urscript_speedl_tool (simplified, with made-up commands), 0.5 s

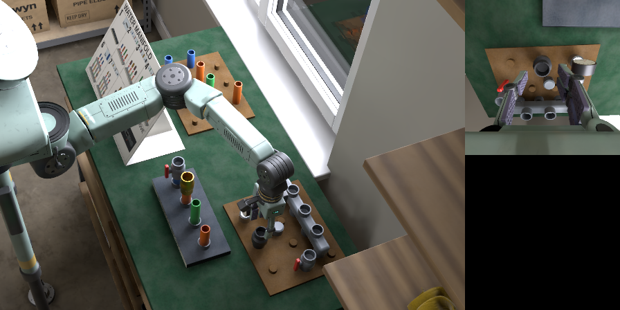R 214 1574 981, 0 100 0, -38 0 93, 55. Base. Camera 2431, 7 79 61, 100 -8 0

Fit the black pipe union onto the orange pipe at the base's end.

speedl(in_tool([0.000, -0.001, 0.074, 0.01, 0.01, 0.00]), a=5)
rq_move(139)
set_base([0.000, 0.000, 0.000])
